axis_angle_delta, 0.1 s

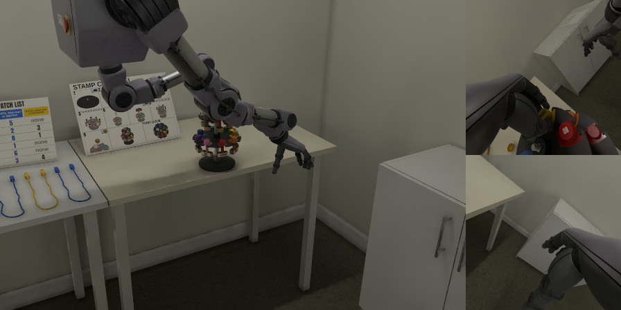R 604 17 890, 0 0 -100, 100 0 0, 96, tips 15 -12 123, 26 105 124, 5 106 125, -16 106 122, -40 102 103. L 518 289 1020, 5 3 -100, -96 26 -4, 18, tips 15 -30 124, 22 -63 125, 5 -64 125, -12 -42 58, -28 -39 53. Base. Camera -311 -1206 1608, 45 80 -41, 87 -49 1

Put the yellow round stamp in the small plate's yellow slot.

right position: 0.0 0.0 0.0
left position: 0.0 0.0 -0.1; gripper: 1.9; thumb: 0.0 0.1 0.0; index: 0.0 -0.1 0.0; middle: 0.0 -0.1 0.0; ring: 0.0 0.0 -0.1; little: 0.0 0.1 -0.1
base: 0.0 0.0 0.0
